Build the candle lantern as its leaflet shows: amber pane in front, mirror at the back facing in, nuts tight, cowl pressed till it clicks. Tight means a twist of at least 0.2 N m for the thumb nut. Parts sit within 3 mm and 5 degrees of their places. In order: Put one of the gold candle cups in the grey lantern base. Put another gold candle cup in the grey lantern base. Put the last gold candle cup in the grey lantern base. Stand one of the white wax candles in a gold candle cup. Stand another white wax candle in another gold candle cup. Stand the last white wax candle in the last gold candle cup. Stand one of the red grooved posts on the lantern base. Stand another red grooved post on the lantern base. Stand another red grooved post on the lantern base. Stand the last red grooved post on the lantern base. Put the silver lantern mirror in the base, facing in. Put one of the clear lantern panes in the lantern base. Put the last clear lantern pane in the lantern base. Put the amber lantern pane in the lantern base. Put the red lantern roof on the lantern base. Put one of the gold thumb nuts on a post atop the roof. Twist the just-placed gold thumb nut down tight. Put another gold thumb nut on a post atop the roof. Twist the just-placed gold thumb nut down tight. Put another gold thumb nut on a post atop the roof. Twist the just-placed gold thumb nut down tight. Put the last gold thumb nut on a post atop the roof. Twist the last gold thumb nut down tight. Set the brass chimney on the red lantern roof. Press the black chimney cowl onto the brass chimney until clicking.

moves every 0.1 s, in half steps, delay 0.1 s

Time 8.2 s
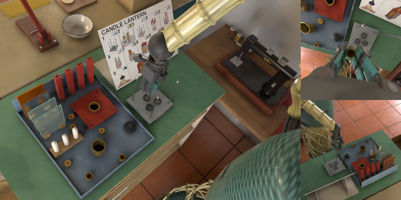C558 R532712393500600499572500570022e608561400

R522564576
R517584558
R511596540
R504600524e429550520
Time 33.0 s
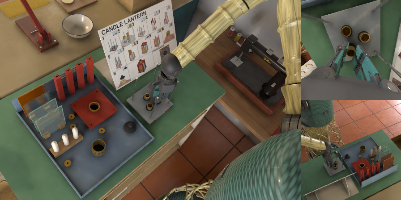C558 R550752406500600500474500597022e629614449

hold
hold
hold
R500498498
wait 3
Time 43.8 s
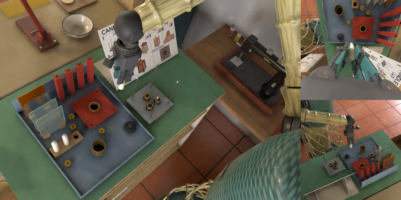C558 R506691386500600500454500589016e608590430

R580516559500504498500e588516534
R579532557500504498500e581524532
R574544551500504498500e573528530
R563562545500504498500e557534529
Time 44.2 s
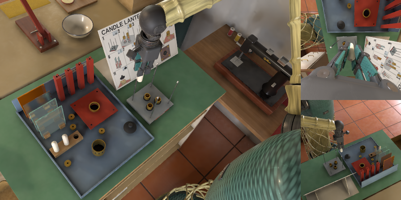C558 R526697401500600499457501590016e631596440

R552576538e539538526
R540586530500502498500e521538524
R532592522502502500500e505538522
R521596514502502500500e489538520
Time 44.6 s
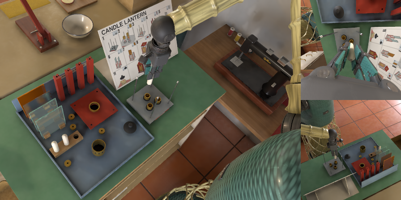C558 R535713407501600499458502591016e636603444

R513596507e477538517
R505584503e472532512
R500566500e475526510
R500540500
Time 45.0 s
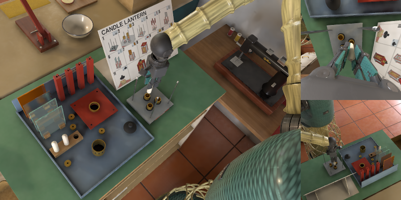C558 R537733409501600499459501591016e632611448

R500518498
R500506498
hold
hold
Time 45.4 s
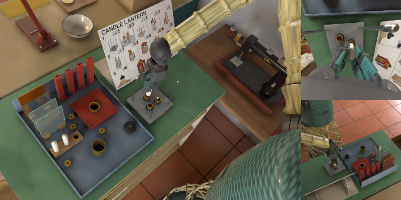C558 R537737409501600499459501591016e629613449

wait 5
R500502500
R500506500
R498510500502500500500
R498510501
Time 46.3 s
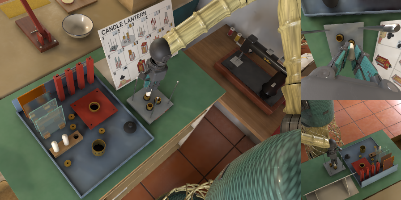C558 R537738409501600499459501591016e629613449

R500510500
R500510500
R500510500
R500510500
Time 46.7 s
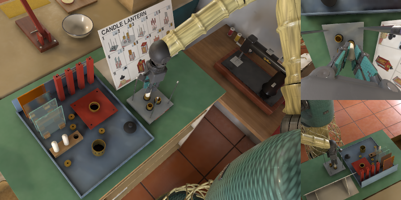C558 R537740409501600500459500591016e628614449

R500510498
R500510498
R500510498
R500510500
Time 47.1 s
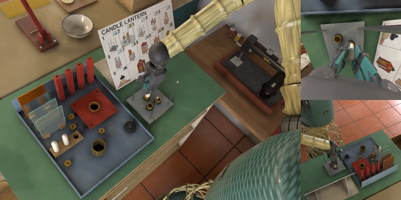C558 R537743409501600500459500591016e626615449

R500510500
R500510500e499510504
R498508500
hold
